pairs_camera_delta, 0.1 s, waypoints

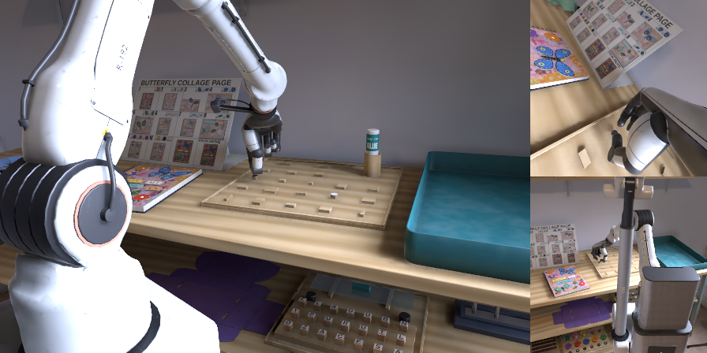R -27 -11 1089, 5 95 31, -12 -30 95, 7, tips 24 47 155, 25 87 157, 9 62 105, -14 57 94, -30 55 85. Base. Camera 353, -4 -95 -31

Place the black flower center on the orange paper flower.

position x=+0 y=+8 z=+3 rotation rx=+0.4 ry=+0.9 rz=+0.6 grip=+1 thumb thumb_x=+0 thumb_y=-1 thumb_z=+0 index index_x=+0 index_y=+0 index_z=+0 middle middle_x=+0 middle_y=+0 middle_z=+0 ring ring_x=+0 ring_y=+1 ring_z=-1 little little_x=+0 little_y=+0 little_z=+0 | base forward=+0 left=+0 turn_left=+0.0
